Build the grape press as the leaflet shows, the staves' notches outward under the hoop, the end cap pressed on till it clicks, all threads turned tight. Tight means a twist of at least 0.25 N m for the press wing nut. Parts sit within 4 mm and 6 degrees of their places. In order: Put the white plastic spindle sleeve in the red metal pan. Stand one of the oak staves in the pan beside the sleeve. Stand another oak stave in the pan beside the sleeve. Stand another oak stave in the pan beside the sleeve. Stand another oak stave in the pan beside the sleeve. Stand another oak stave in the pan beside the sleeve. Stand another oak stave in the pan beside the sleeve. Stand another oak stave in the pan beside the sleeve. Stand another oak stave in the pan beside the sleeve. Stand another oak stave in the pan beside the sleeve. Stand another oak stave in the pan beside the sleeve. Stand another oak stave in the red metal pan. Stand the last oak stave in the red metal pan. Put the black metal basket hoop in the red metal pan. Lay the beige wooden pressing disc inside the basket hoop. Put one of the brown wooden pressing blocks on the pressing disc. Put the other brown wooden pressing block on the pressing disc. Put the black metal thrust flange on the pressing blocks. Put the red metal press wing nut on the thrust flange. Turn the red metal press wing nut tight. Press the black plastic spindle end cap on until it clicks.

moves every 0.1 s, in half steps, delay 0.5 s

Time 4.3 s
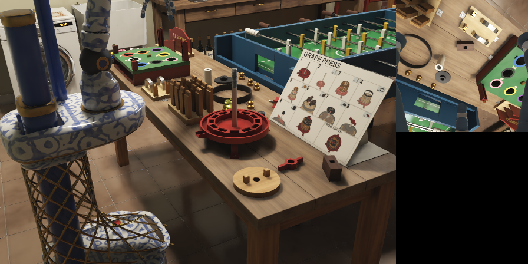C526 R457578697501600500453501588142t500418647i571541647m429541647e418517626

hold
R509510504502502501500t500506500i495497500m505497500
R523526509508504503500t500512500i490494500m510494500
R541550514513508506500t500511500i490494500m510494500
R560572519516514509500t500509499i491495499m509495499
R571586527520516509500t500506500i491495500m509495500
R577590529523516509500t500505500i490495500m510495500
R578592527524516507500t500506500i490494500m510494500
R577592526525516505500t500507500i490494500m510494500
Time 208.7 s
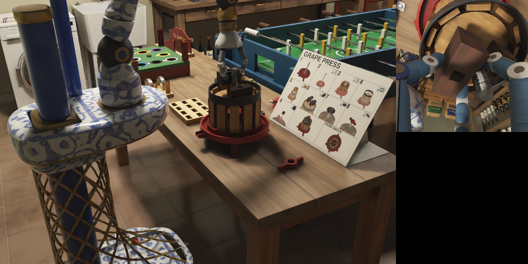C526 R520613597502599484543484411042t500468646i524513646m477514647e454503591

R500524500
R500524500
R500514500
hold
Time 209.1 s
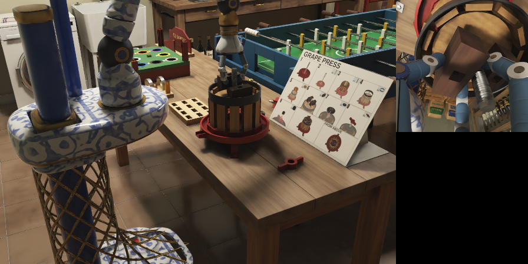C526 R520617597501599485542486411042t500468646i524513646m477514647e457504592

hold
R500500500t500502500i501501500m499500500
Rt500501500i500501500
Rt500499500
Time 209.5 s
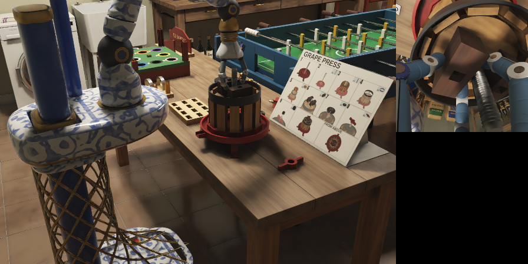C526 R520622597501599485542486411042t500468646i524513646m477514647e460506593

Ri501499500m499500500
Rt500498500i502500500m498500500
Rt500498500i503500500m498501500
Rt500495500i507503500m494503500
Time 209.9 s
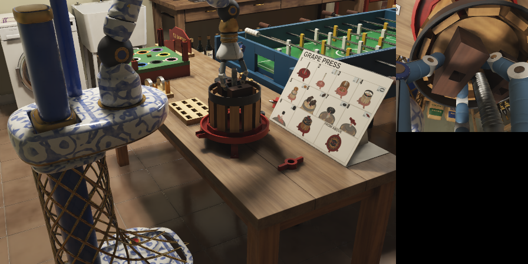C526 R520622597501599485543486411043t500467647i524514646m476514647e460506594

Rt500491500i511506500m489506500
Rt500494500
Rt500498500i506504500
hold
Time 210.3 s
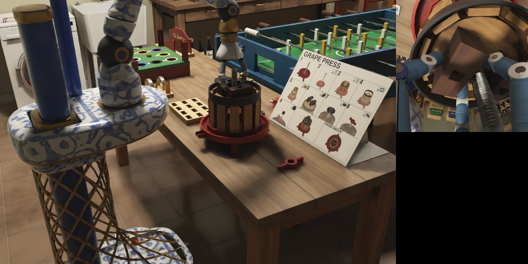C526 R520622597501599485543486411046t500465647i525514646m475515647e460506594

hold
hold
hold
R500480500
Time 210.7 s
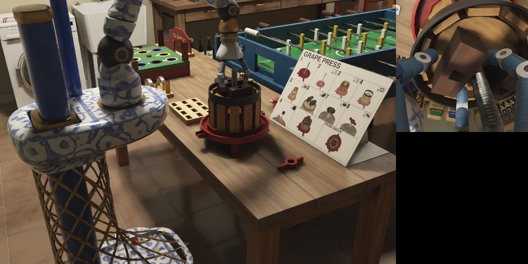C526 R520622597501599485543486411066t500457647i535519647m465520647e460506594

R500458500
R498434499
R498420499
R500430500
R500450500
R500474500
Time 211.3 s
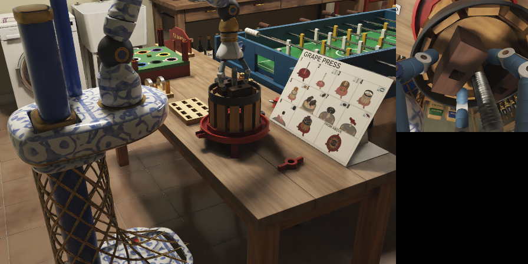C526 R520621597501599485543486411067t500458647i536520646m464521647e459505593

hold
hold
hold
B500502500
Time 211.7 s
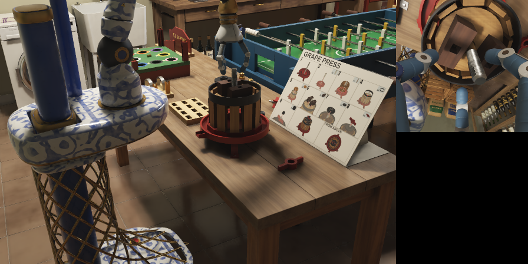C526 R520606597501599485542486411067t500458647i536520646m464521647e451502589

B501508500
B503517500
B505527500
B506535500
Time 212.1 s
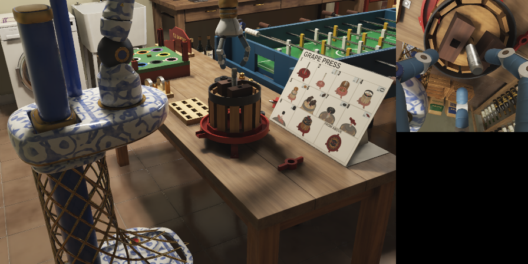C526 R520602597501599485542486411067t500458647i536520646m464521647e450501588

B507542500
B507546500
B508551500
B509555500
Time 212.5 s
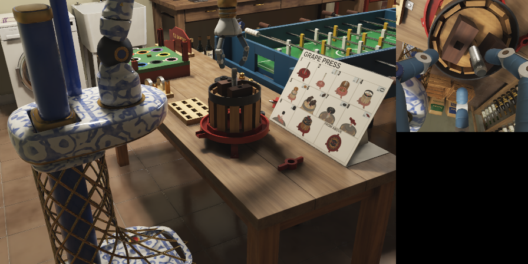C526 R519602600501599485542486411067t500458647i536520646m464521647e449501591

B510557500
B510556500
B509553500
B508551499
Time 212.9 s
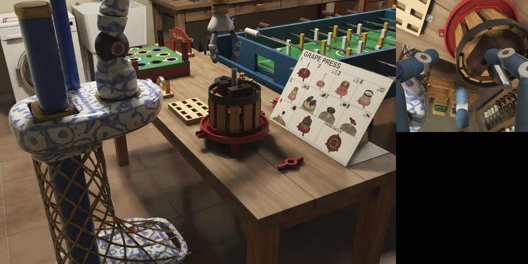C526 R513602617501599485542486411067t500458647i536520646m464521647e443501608

B507547499
B507540500
B506533500
B504525500
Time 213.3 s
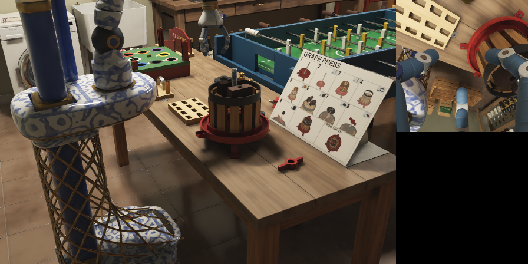C526 R505602641501599484542485411067t500458647i536520646m464521647e435501631

B502517500
B501508500
hold
hold
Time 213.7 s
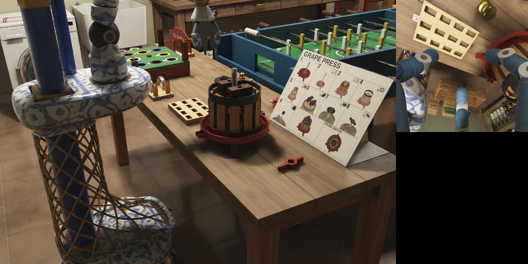C526 R498602660501599484542485411067t500458647i536520646m464521647e428501651

hold
hold
hold
hold
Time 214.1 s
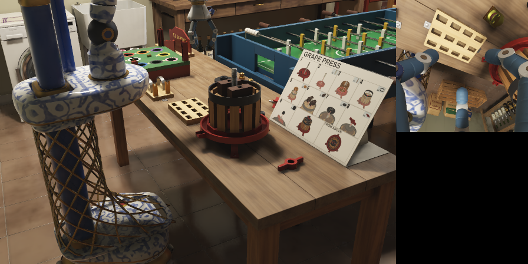C526 R496602668501599484542485411067t500458647i536520646m464521647e426501659

R506512516t500505500i496498500m504497500
R513526538503502499500t500504499m504498499
R523542562504504501500t500508498i491495498m510494498
R530552579504506501500t500501500i499500500m501500500
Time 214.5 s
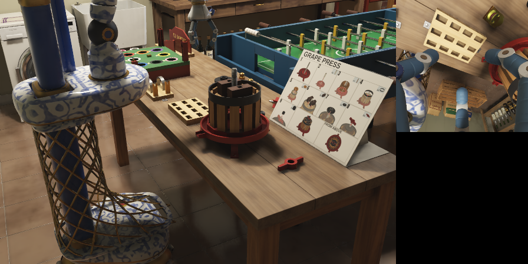C526 R496602667501599485542486411067t500458647i536520646m464521647e426501658

R532560588504506501500t500505499i494497499m506497499
R532562590506506499500t500498501i502501501m498501501
R534562592507506497500
R534562592507506497500
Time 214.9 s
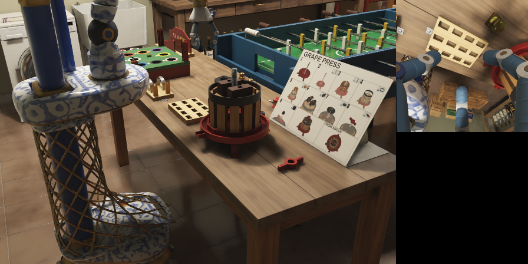C526 R498606673501599486541487410060t500462646i533519647m467519646e428502661

R535564594508506498500
R535562594508506498500
R533562593507506497500
R533562593506506499500
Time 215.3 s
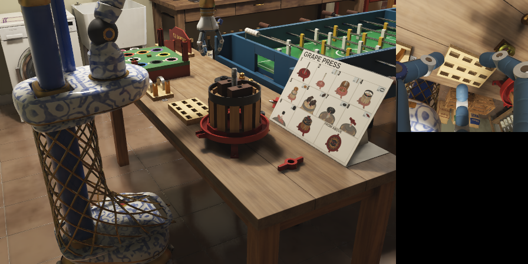C526 R504620692499599488537490408053t500465646i530517646m470517646e440510672

R535564594507506500500
R536564593507506497500
R534560589508506496500
R531556585507504497500
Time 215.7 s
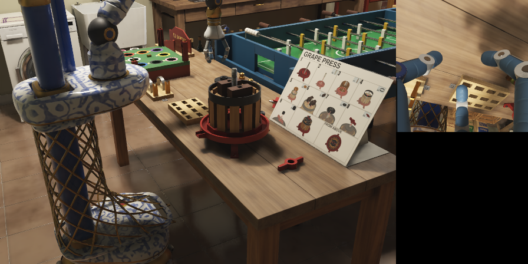C526 R512633713499600493533493406057t500463647i531518647m469518647e451523684

R524546567506504499500
R516532547
R510514524504502498500
hold
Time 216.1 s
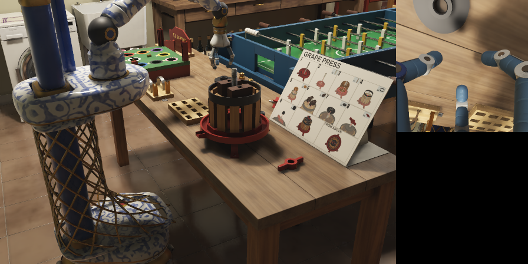C526 R519647733499600496528497404057t500463647i532518647m469518647e459541696

hold
hold
hold
R500500500
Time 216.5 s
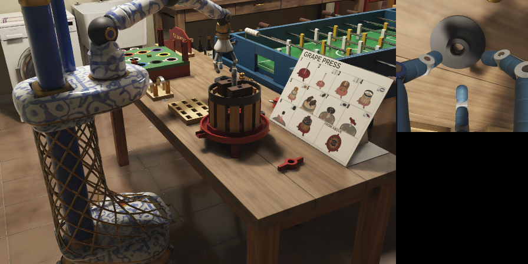C526 R523656746499600499526499403057t500463647i532518647m469518647e463559702

R501508503
R500520507
R500532510
R500540507
R499538504
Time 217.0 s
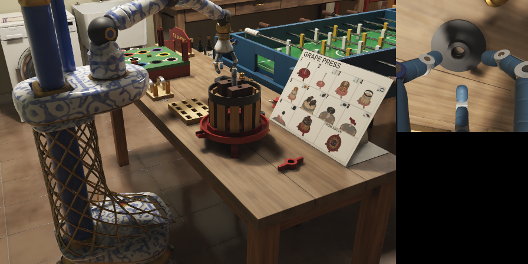C526 R523656746500600500526500403057t500463647i532518647m469518647e464560702

R501530503
R500520500
hold
R500502500
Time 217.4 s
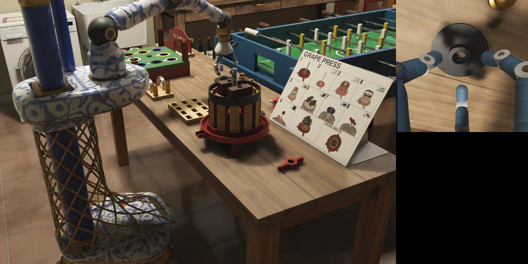C526 R523660747500600500526500403057t500463647i532518647m469518647e464564703

hold
Ri501501500
Rt500506500i496497500m505497500
Rt500511500i491495500m510494500
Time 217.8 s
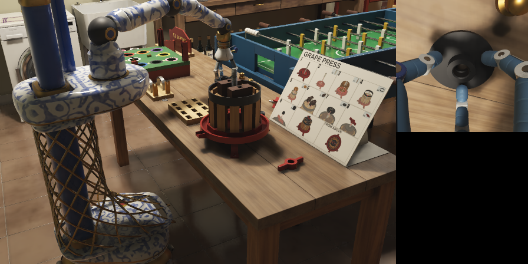C526 R523667748500600500526500403057t500463647i532518646m469518647e465569704

Rt500512500i490494500m510494500
Rt500511500i490494500m510494500
Rt500505500i496498500m505497500
Rt500499499i496498500m504498500
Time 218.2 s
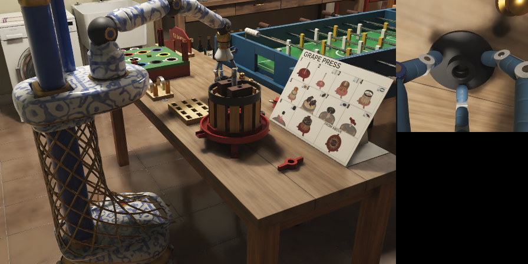C526 R523667748500600500526500403057t500463647i531518646m468518647e465569704

Rt500511496i489493495m512493495
Rt500521490i477487487m524486486
Rt500529485i469482478m532482477
Rm531483478
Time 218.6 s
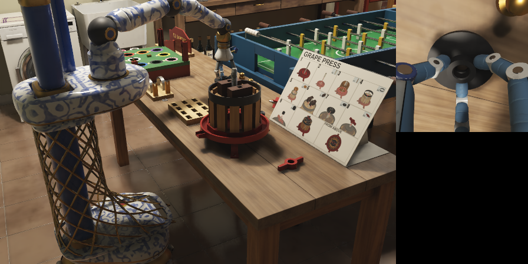C526 R523667748500600500526500403034t500475647i522512647m478513647e465569704

Ri470482480m531483479
Rt500526486
R501486498
R501464498
R499430497
R498394492
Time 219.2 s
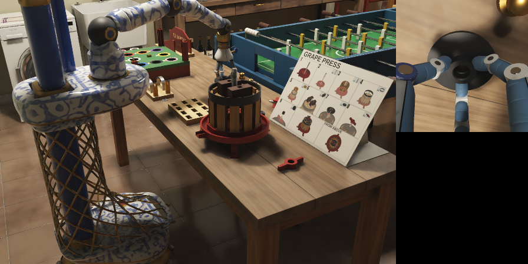C526 R523668748500600500526500403030t500477646i520512646m480511646e465569704

R499378480
R500374468
R501380452500498500500
R503388436
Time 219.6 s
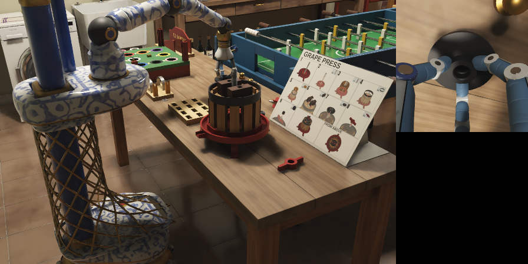C526 R523665748500600500526500403030t500477646i520511646m480512646e465567703

R503402417i470482479m529481479
R504418403
R504436391
R505452384
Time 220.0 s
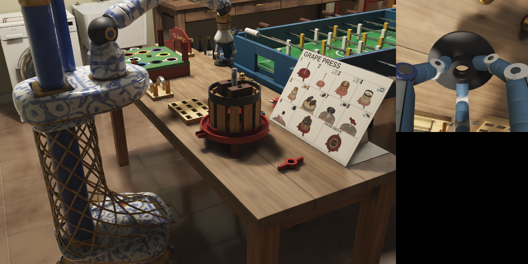C526 R523638743500600500526500403030t500477646i520511646m480512646e460544697

R504462379
R503468376
R505468377
R505468380
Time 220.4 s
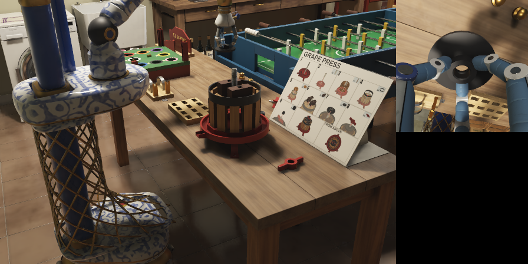C526 R524620727500600500526500404030t500477646i520511646m480512646e457531689

R505470380e491474443
R505470380
R505470377
R504470379
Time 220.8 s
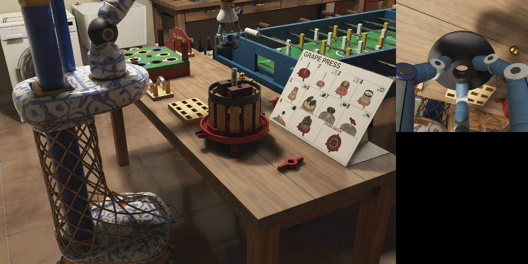C526 R525612702500600500526500404030t500477646i520511646m480512646e453520676

R504470381
R506468378
R506468378
R504470379
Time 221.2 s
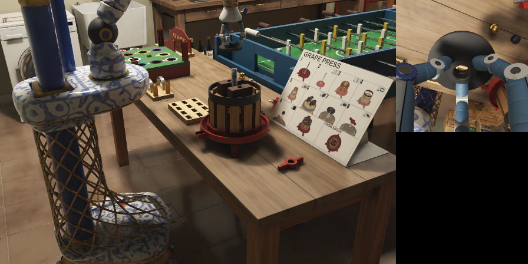C526 R527606675500600500526500404030t500477646i520511646m480512646e451514664

R505474380
R506478382499500497500
R503488400
R501498428
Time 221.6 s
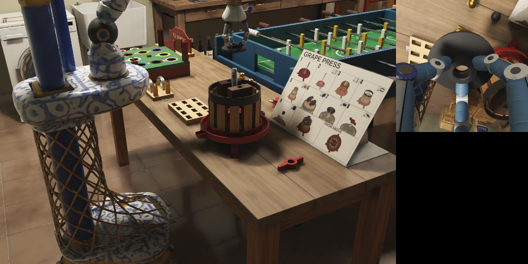C526 R528600648500600500526500404030t500477646i520511646m480512646e451512654

R500504461
R500502486
hold
hold
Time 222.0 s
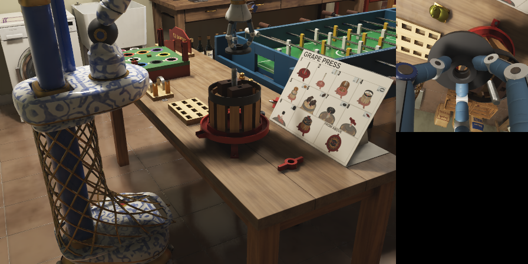C526 R530595622500600501526501404030t500477646i520511646m480512646e453514644

hold
hold
R492498480
R485502458
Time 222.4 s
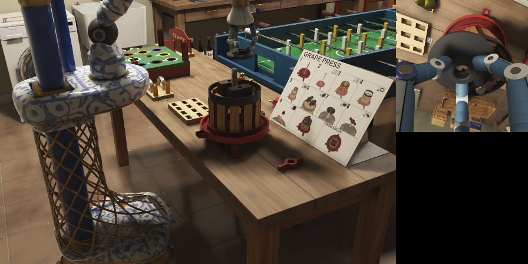C526 R530596612500600500526500404030t500477646i520511646m480512646e455515640

R478504436
R475504427499500502500
R478504434
R482504449
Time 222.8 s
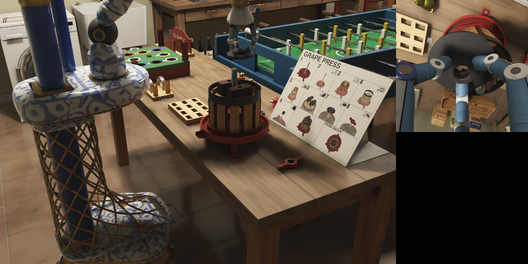C526 R530595611500600500526500404030t500477646i520511646m480511646e455515640

R488506468500500500500
R493508483
R497510493
R499512497
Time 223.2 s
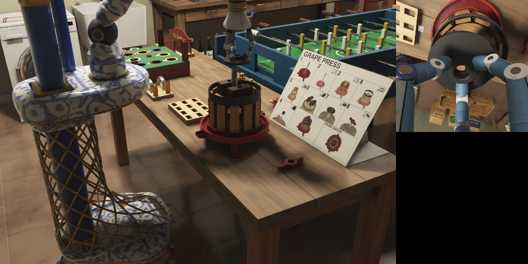C526 R525597597499600500526500403030t500477646i520511646m480512646e455516636

R500520500
R499532502
R500542500
R500548500
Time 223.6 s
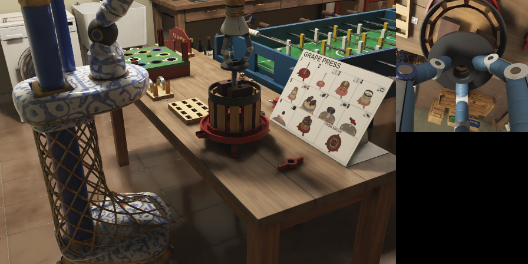C526 R523600591499600500526500404030t500477646i520511646m480512646e455517632

R500542500
R500528500
R500512500
hold
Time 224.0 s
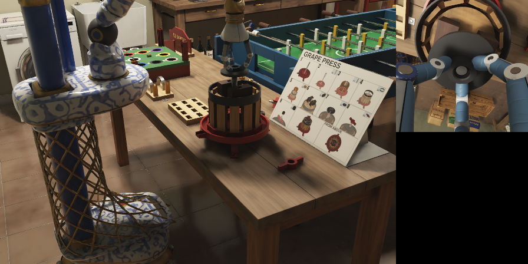C526 R523607591499600500526500404030t500477646i520511646m480511646e457519632

hold
R502500501t500520491i476485485m523485486
Rt500507497i491495496m508494496
Rt500499500i501500500m500501500
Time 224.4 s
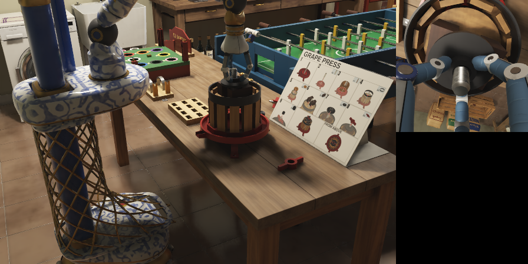C526 R523614591499600500526500404030t500477646i520511646m480511646e459520631

R500500500t500499500i501501500m499501500
Rt500499500i502501500m499501500
Rt500498500i502501500m499501500
Rt500495500i505503500m495503500
Rt500488500i511506500m489507500
Rt500489500i512506500m486509500
Ri511506500m486508500
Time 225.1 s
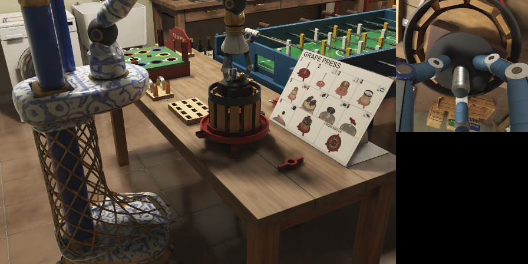C526 R523614591499600500526500404035t500474646i522513646m478513646e459520631

Ri508505500m490506500
Rm493503500
Rm497502500
Ri501501501m499500501
Ri500500501m501499501
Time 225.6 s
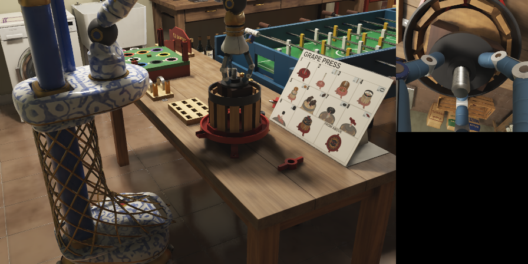C526 R523614591499600500526500404054t500464647i530517646m470518646e459520631

Rm502499501
Ri499499501m503498501
R500498500m504498500
R500484500i497499500m505497500
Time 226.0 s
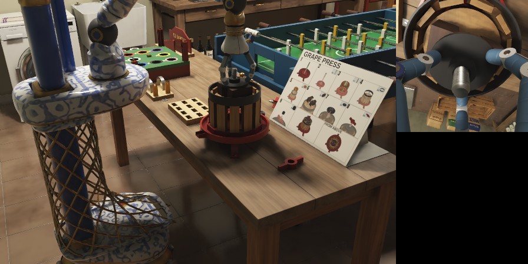C526 R523614591499600500526500404068t500461646i537522646m461523646e459520631

R500466500i497499500
R499442502
R499430502i499499500
R500438500
R498456499
R500476500
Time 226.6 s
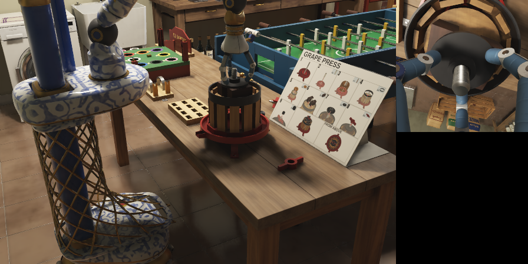C526 R523613591499600500526500404065t500461646i536521647m464521647e459520631

R500492500
hold
hold
B500498500
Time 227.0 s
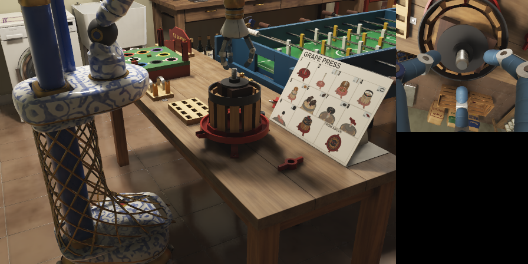C526 R523600591500600500526500404062t500461646i534520647m466519647e455517632

B499492500
B498484500
B497476500
B496469500
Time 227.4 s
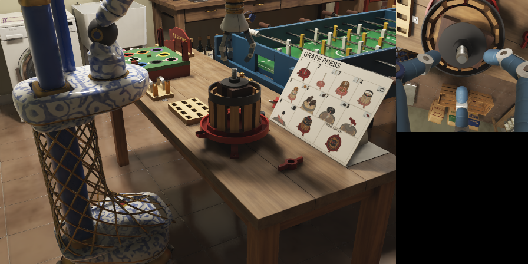C526 R523597591499600500526500404062t500461646i534520647m466519647e455517632

B495463500
B495459500
B495456500
B495454500
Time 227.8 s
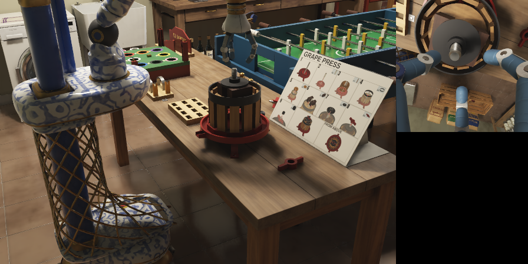C526 R525597587499600500526500404062t500461646i534520647m466519647e456517629

B494454500
B494456500
B495458501
B496463500
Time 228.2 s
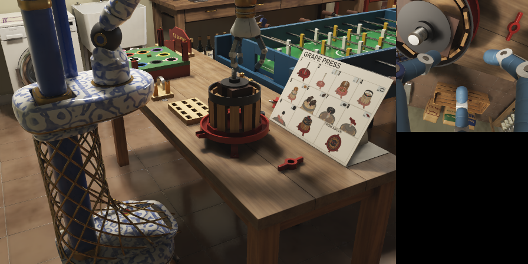C526 R531597571499600500526500404062t500461646i534520647m466519647e462517615

B496470500
B497477500
B498484500
B499492500
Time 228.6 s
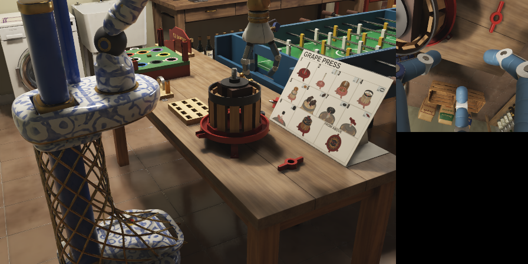C526 R538597552499600500526500404062t500461646i534520647m466519647e469517596

hold
hold
hold
hold
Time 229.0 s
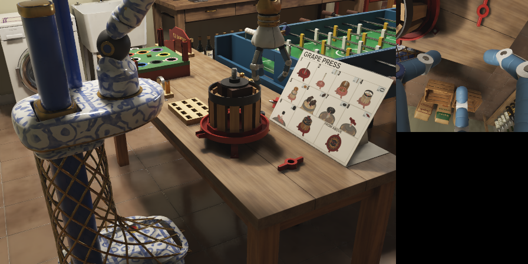C526 R543597541499600500526500404062t500461646i534520647m466519647e474517583

R507522497500496500500
R516548499500494500500
R527578497500490500500
R533600494500486500500
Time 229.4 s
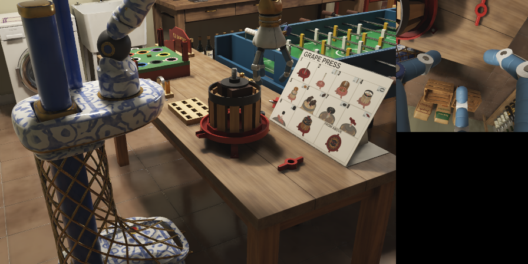C526 R543597540499600500526500404062t500461646i534520647m466519647e475517581

R536612493498484499500
R538614494499482497500
R539616493499482497500
R539616493499484497500
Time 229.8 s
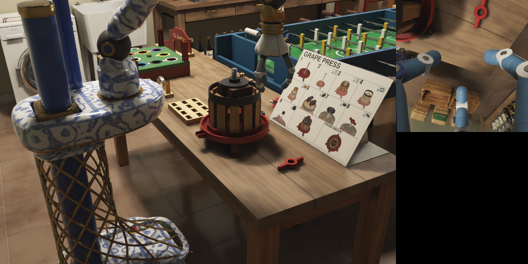C526 R545604540499600500530500404062t500461646i534520647m466519647e477519580

R538614494499484497500
R535606495499484497500
R526584494499488497500
R519558496499492497500
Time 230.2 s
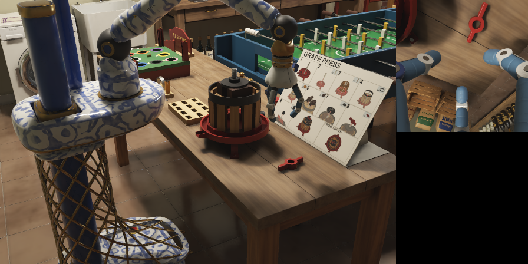C526 R553628538499600500541501409062t500461646i534520647m466519647e487531576

R511530498
hold
hold
hold
